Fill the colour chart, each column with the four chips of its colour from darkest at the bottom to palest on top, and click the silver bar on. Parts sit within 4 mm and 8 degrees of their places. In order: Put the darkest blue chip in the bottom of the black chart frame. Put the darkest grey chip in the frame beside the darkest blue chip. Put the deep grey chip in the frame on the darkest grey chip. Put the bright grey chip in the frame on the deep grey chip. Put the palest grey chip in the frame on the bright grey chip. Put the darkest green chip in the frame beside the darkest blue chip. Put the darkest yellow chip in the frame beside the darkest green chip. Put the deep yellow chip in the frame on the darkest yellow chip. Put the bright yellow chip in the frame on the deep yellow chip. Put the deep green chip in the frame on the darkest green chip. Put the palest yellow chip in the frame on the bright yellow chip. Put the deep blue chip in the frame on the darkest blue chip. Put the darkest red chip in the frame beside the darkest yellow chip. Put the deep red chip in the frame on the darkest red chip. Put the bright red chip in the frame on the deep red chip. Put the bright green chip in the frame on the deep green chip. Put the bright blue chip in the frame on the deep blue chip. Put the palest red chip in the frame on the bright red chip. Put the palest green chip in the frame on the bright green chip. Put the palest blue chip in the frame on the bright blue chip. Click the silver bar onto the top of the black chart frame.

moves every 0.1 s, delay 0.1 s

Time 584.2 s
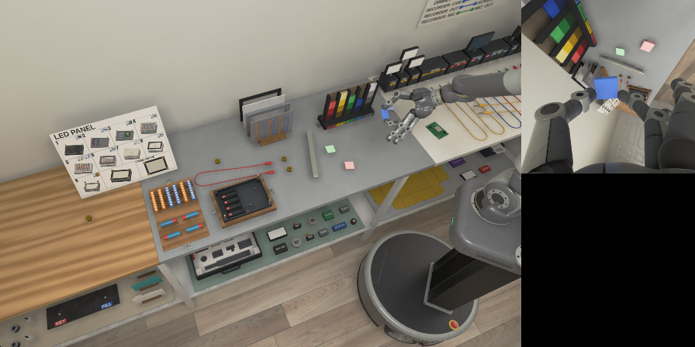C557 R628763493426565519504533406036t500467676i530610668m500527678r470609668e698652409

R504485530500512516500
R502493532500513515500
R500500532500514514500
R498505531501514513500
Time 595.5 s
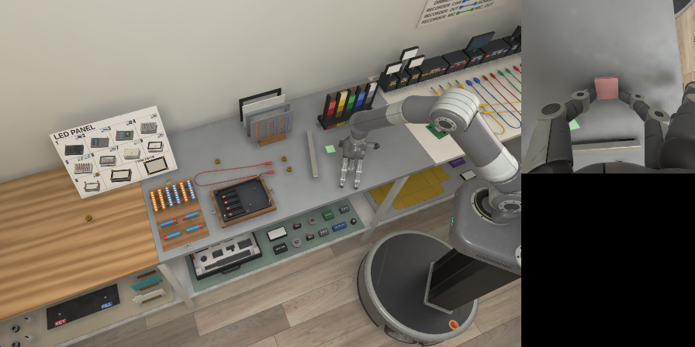C557 R598828475500600499488499401037t500468676i530625657m500528679r470625657e636684422

Rt500505499i500493506
R501502499i500492506r500492506
R501497499500500501500i500492506m500493498r500492506
R501490499500499502500t500504499i500492506m500494498r500492506
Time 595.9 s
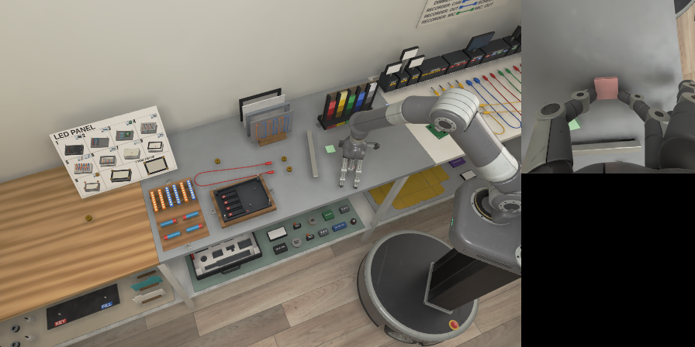C557 R598828475500600500488500401036t500468676i530618663m500527678r470618663e636684422

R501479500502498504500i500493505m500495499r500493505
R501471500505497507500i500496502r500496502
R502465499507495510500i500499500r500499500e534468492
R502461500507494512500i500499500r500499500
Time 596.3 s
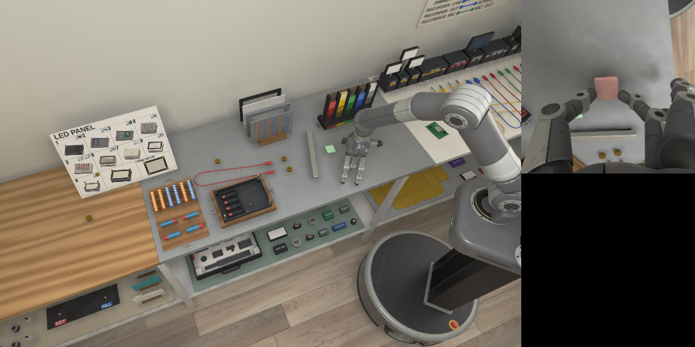C557 R598820475493600504491503400036t500468676i530609669m500527678r470609669e642677419

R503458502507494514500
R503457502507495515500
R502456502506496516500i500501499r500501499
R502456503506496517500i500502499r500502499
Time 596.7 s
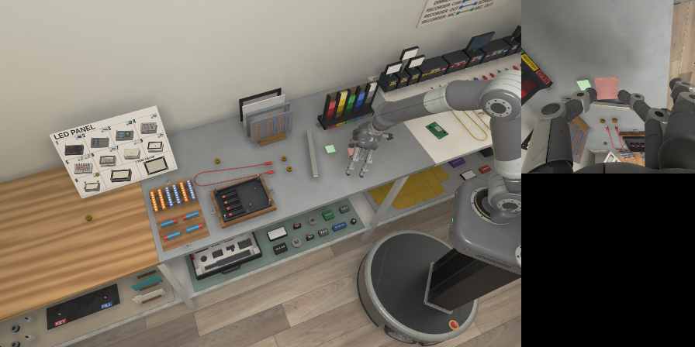C557 R599802476472595513498513401034t500469675i530608669m500526678r470608669e662663416

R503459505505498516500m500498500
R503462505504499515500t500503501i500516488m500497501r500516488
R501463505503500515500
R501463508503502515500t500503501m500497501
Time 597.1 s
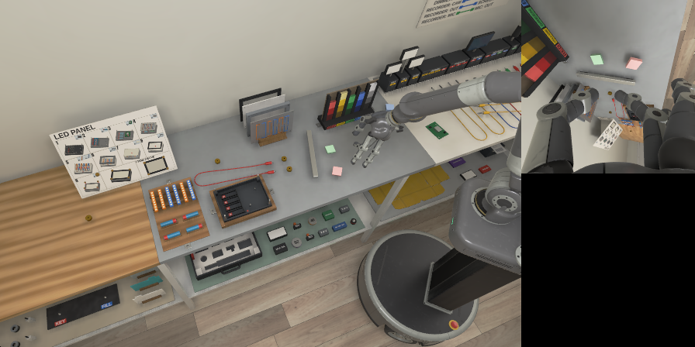C557 R599783477450584519497520402027t500472675i530613666m500521677r470613666e683655414

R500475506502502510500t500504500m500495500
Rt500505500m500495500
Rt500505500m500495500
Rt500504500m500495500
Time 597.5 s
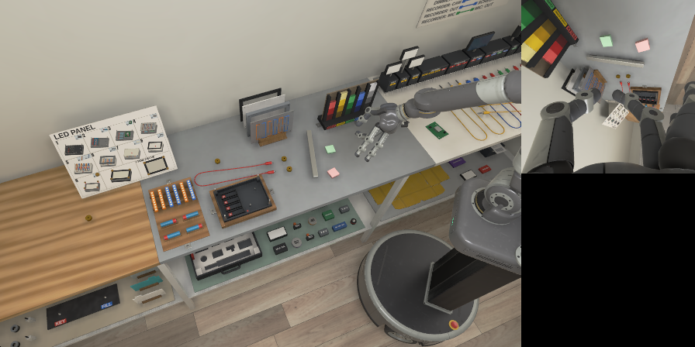C557 R599772480439576523491522403018t500476676i530624657m500517678r470624657e690653410

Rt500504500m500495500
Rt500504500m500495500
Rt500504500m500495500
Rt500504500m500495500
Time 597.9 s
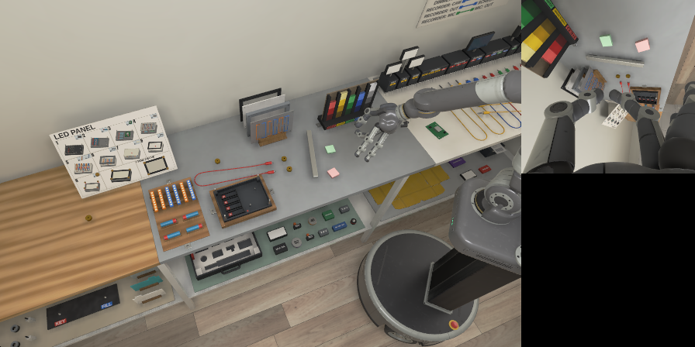C557 R599772480439576523492522403007t500481676i530624657m500511678r470624657e690653410

R500499500t500499500m500507500
R499493499500498499500t500490500m500517500
R497487498500495498500t500481500m500525500
R495490496500491497500t500478500m500524500
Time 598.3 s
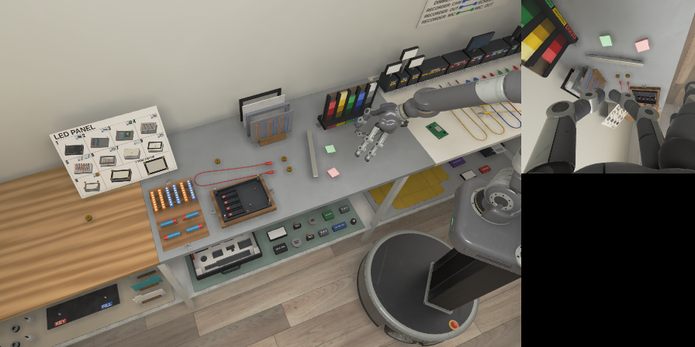C557 R599771479439576522493522403010t500481676i530624657m500514678r470624657e691653409

R492498495499488495500
R490507494499485494500
R489511494500484494500
R490514493500484493500
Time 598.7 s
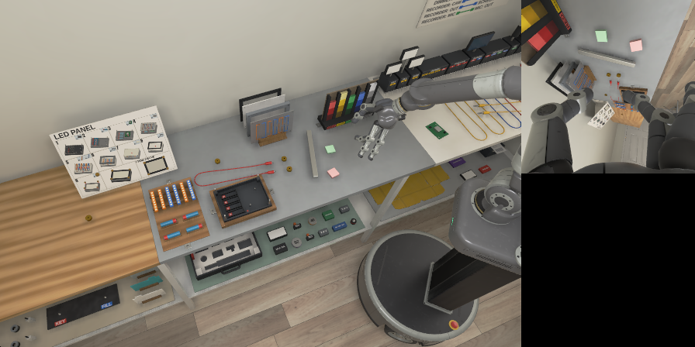C557 R596770477441580511512522403054t500461676i530624657m500537678r470624657e688654411

R491515493500484493500
R491517494501484493500
R490518494501484492500
R489521492502485491500
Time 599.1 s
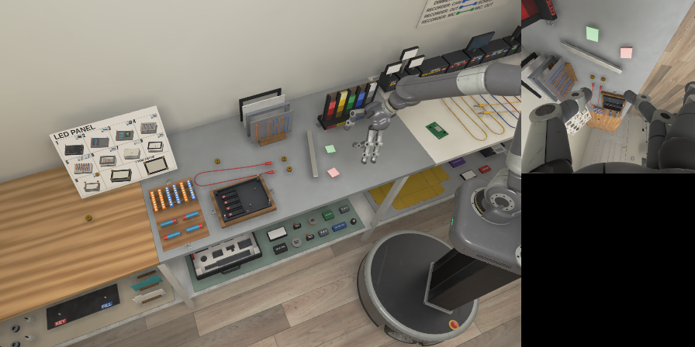C557 R592777474449586498538520410056t500459676i530624657m500538678r470624657e681657418

R488524492503486490500
R486530490503489488500
R484535488504492486500
R484538488504499485500
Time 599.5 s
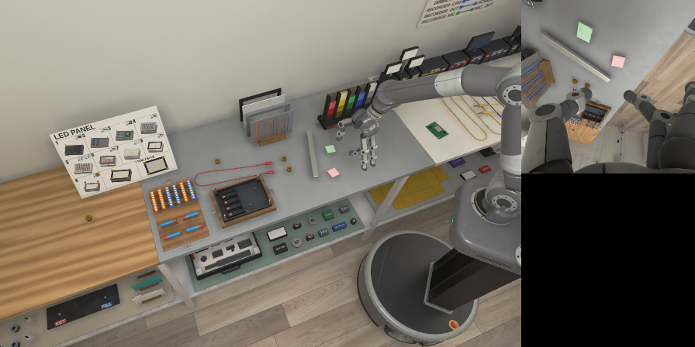C557 R587788470465593491559515421056t500459676i530624657m500538678r470624657e669662423

R486537489504507485500
R489534491503512487500
R491530493502514489500e459522480
R494525495501513490500e462523477
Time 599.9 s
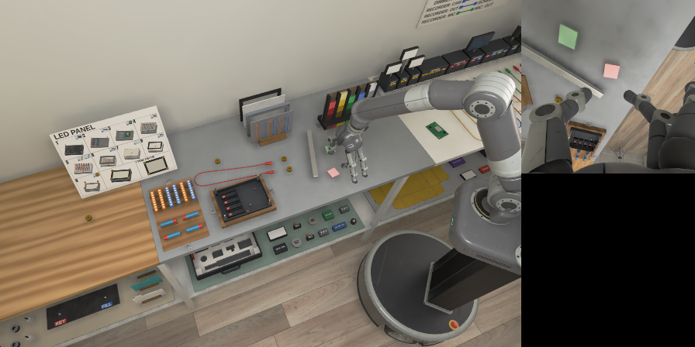C557 R581804465486599497556506417056t500459676i530624657m500538678r470624657e650671421

R495520496501511492500e469521481
R498516499501510494500e477517487
R499512500500507496500e483514492
R499509499500504498500
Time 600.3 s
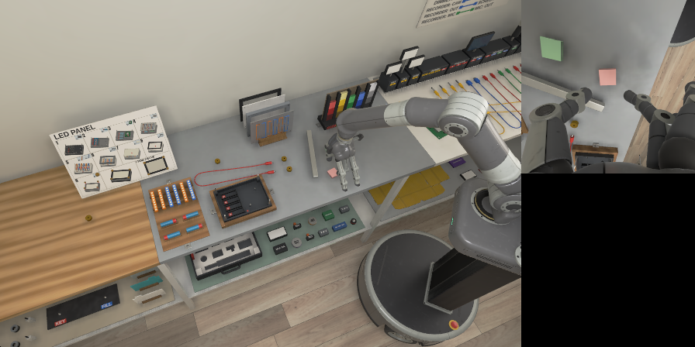C557 R580814464498600499541500409056t500459676i530624657m500538678r470624657e636680413

R500505499500502499500
R500502500
hold
hold
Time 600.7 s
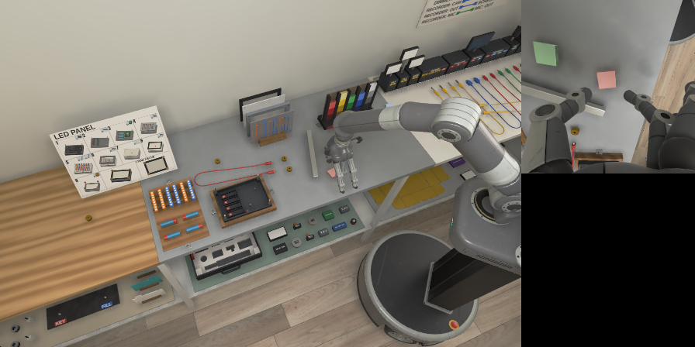C557 R579816464500600499537499407056t500459676i530624657m500538678r470624657e633683412

hold
hold
R500507500
R500514500
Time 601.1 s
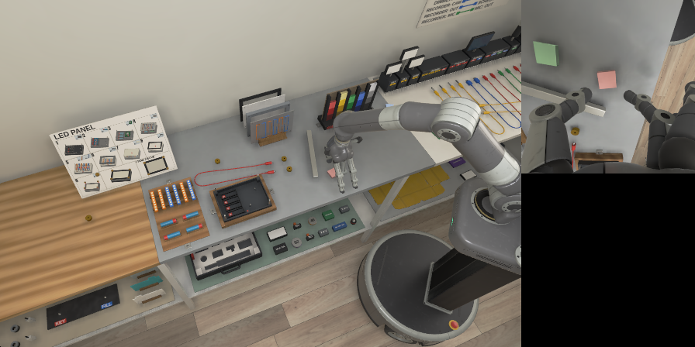C557 R579817464500600499537499407056t500459676i530624657m500538678r470624657e633683412

R500519500500500499500
R500519500t500504500m500496500
R500517500t500505500m500495500
R500513500m500495500
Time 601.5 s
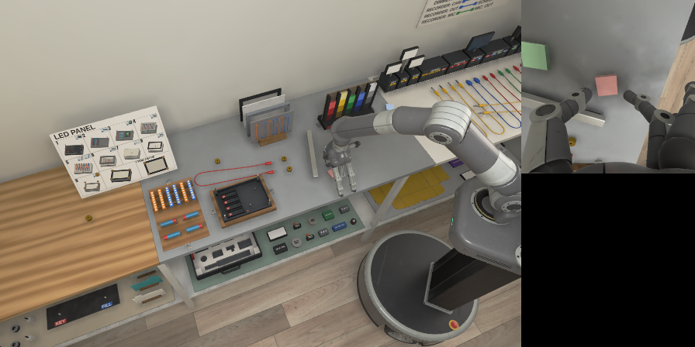C557 R579825464501600499537499407053t500460676i530624657m500537678r470624657e630687413

R500509500t500505500m500495500
R500505500t500505500m500495500
Rt500505500m500495500
R501503499m500495500
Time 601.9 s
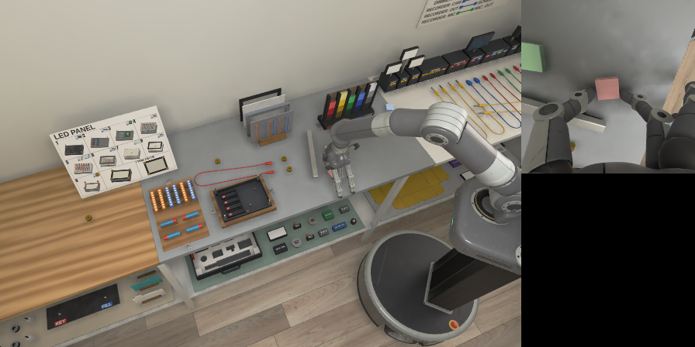C557 R579828464501600500537499407043t500465676i530624657m500531678r470624657e628690414

Rt500505500m500495500
Rt500505500m500495500
Rt500505500m500495500
Rt500502499i500499501m500496498r500499501
Rt500505498i500495505m500492497r500495504
Ri500493506r500493506
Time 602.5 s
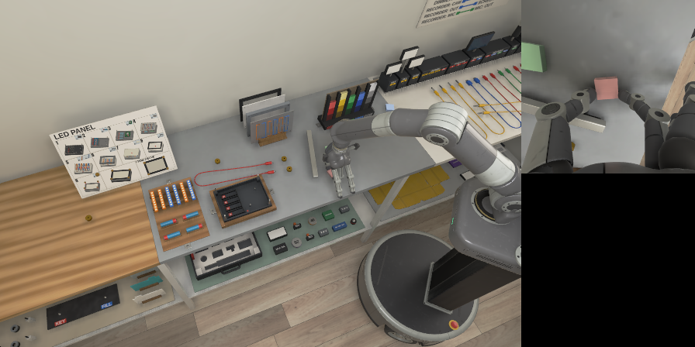C557 R579828464500600500537500407037t500467676i530624657m500528678r470624657e628689414

R501502499t500505499i500493506r500492506
R501497499499500500500i500492506m500494499r500492506
R501490499500501501500t500504499i500492506m500495499r500492506
R501479501501502505500i500493505
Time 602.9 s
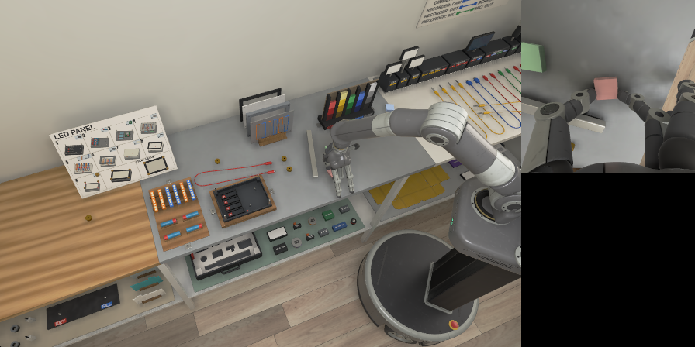C557 R579828464500600500537499407036t500467675i530617664m500527677r470616664e629689414

R502471500503502508500t500503500i500495503r500494504
R503465501504502511500m500495499
R503461501505503513500i500498501
R505458503505505515500r500500501e543464496
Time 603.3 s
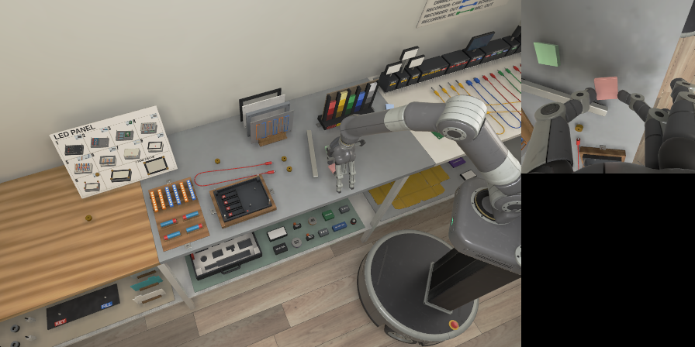C557 R580816464489599504534508406036t500467676i530609669m500527678r470609669e638678411

R506457503505505516500e547466498
R506457504505505516500i500501500m500496499r500501499e548470498
R506458505504505516500i500501499r500502498
R507459507504506516500
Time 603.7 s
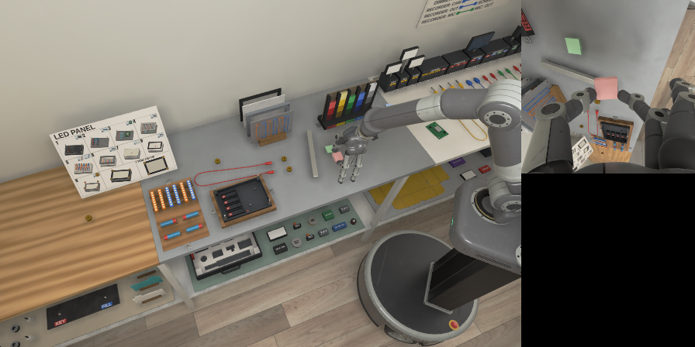C557 R581797466466593513523522405036t500467676i530609669m500527678r470609669e658664409

R507461508503507515500r500501499
R506468507502506513500
R505475507502505510500
R505478507502504509500
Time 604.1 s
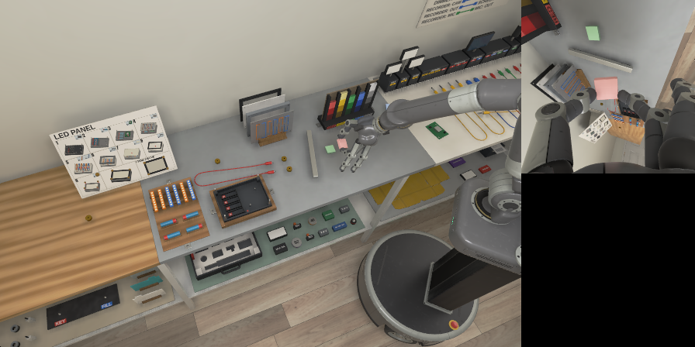C557 R584780469447582522508530405036t500467676i530609668m500527678r470610668e677656409

R505480506502504509500
R506483507502504508500
R505484507501504507500
R503484507501504507500
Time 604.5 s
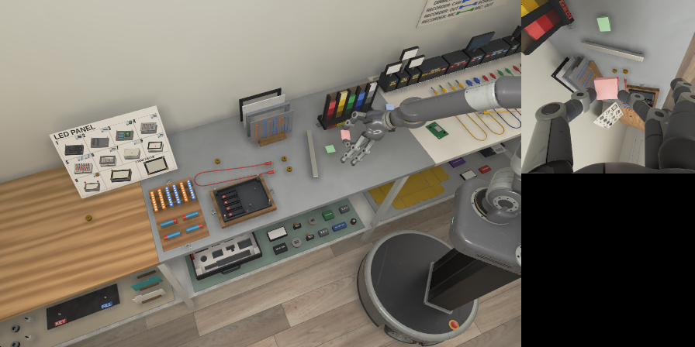C557 R586771472439574528497533406036t500467676i530609668m500527678r470610668e686653408

R505484508502504508500
R506483511502505509500
R506482514502506509500
R507482517502507510500
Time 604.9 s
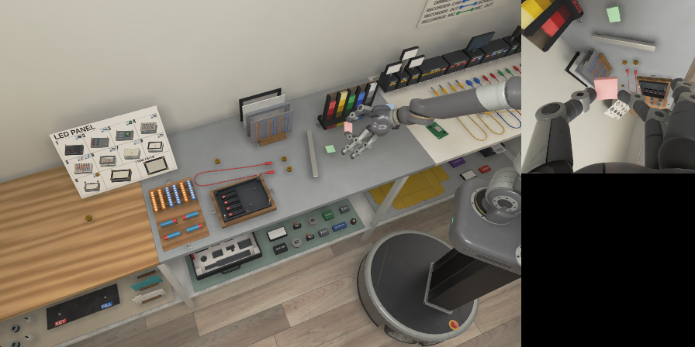C557 R588764476433566534486534407036t500467676i530609668m500527678r470610668e691652405

R507483521502508511500
R508486525502510512500
R507492530503511513500
R505497533503512514500
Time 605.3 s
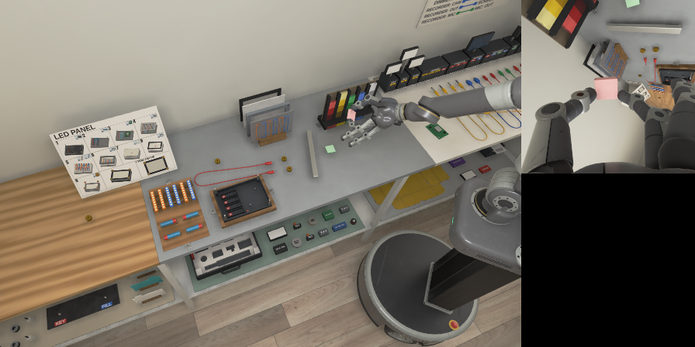C557 R591756485428554544469533411036t500467676i530609668m500527678r470610668e693652404

R503503534503512514500
R501507533504512513500
R498510531504513513500
R496512529504513513500
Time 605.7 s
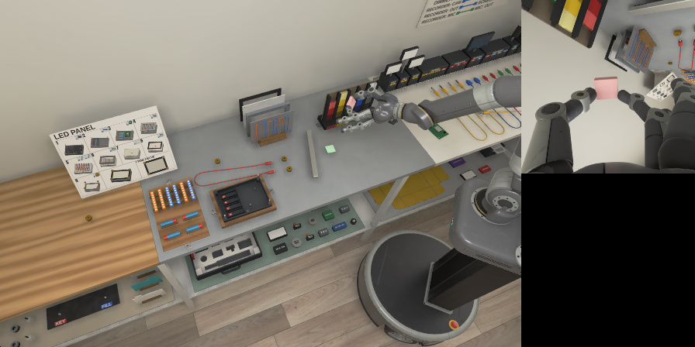C557 R592756500428537559448528419036t500467676i530609668m500527678r470610668e683655412

R494515528504513513500
R493516527504513512500
R492516526504513512500
R492516525504513512500
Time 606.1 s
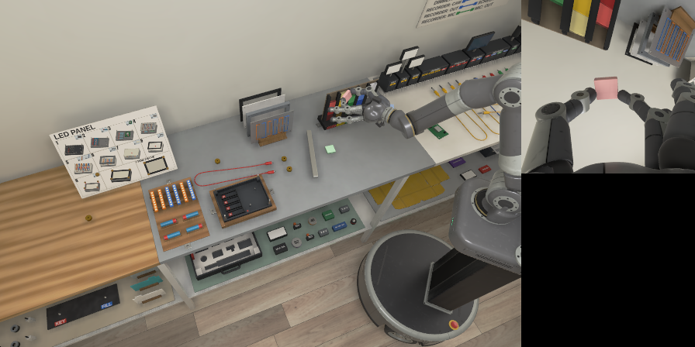C557 R590762514436520574429520433036t500467676i530609668m500527678r470610668e666663423

R491517524504513512500
R489518523504513512500
R489517521504512511500
R490514518504511509500
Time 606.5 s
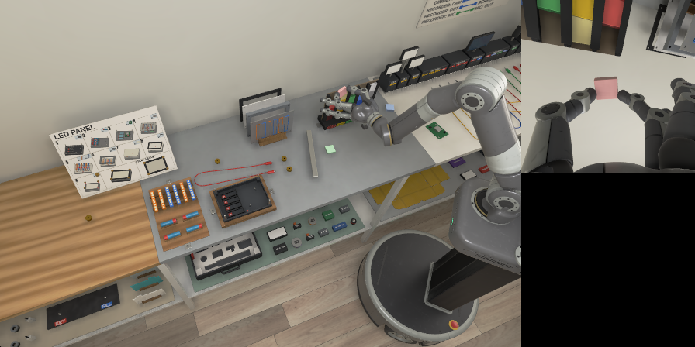C557 R587769525450506586414510450036t500467676i530609668m500527678r470610668e650676432

R492511515503508507500
R493510511502506506500
R495507508502504504500
R497504504
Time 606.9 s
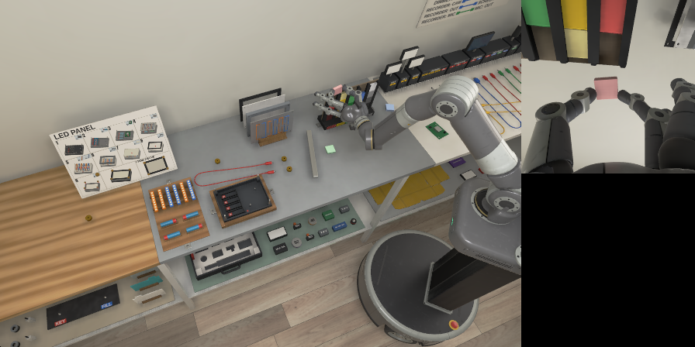C557 R584774532462497592408502462036t500467676i530609668m500527678r470610668e640687436

R499501502
hold
R500500500
hold
